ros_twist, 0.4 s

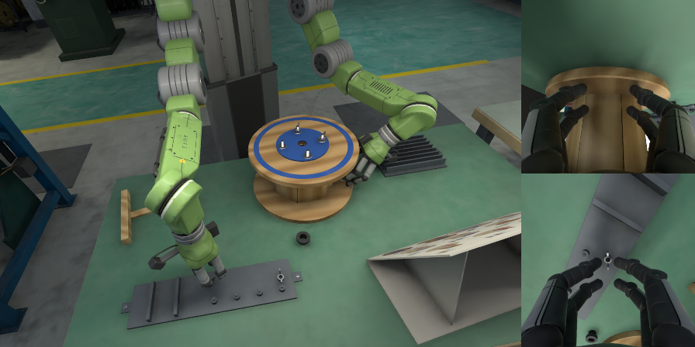R 517 -348 59, 0 0 -100, -98 -22 0, 16, tips 19 -16 146, 18 16 147, -18 16 146, -18 -16 147. L 386 116 44, -27 -64 -72, 92 -39 -1, 60, tips 18 38 146, 18 -38 146, -18 -38 147, -18 38 147. Base. Camera 887 -326 660, -68 25 -68, 42 90 -9

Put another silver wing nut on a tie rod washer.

right_twist: {linear: {x: 0.002, y: -0.006, z: -0.007}, angular: {x: 0.01, y: 0.01, z: 0.01}}
right_gripper: {position: 0.016}
right_thumb: {thumb_x: 0.000, thumb_y: 0.000, thumb_z: 0.000}
right_index: {index_x: 0.000, index_y: 0.000, index_z: 0.000}
right_middle: {middle_x: 0.000, middle_y: 0.000, middle_z: 0.000}
right_ring: {ring_x: 0.000, ring_y: 0.000, ring_z: 0.000}
left_twist: {linear: {x: 0.000, y: 0.000, z: 0.000}, angular: {x: 0.00, y: 0.00, z: 0.00}}
left_gripper: {position: 0.061}
left_thumb: {thumb_x: 0.000, thumb_y: 0.000, thumb_z: 0.000}
left_index: {index_x: 0.000, index_y: 0.000, index_z: 0.000}
left_middle: {middle_x: 0.000, middle_y: 0.000, middle_z: 0.000}
left_ring: {ring_x: 0.000, ring_y: 0.000, ring_z: 0.000}
cmd_vel: {linear: {x: 0.000, y: 0.000}, angular: {z: 0.000}}
